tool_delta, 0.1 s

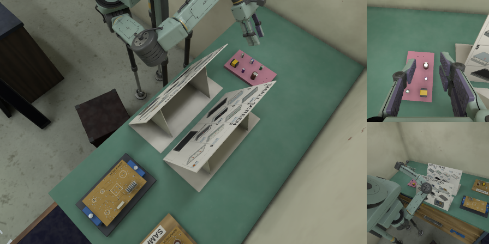R 299 678 645, 54 74 -41, -60 -1 -80, 43. Base. Camera 925, 3 92 39, 100 -3 0

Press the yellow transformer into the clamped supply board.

R453488527500488501500 B500500500
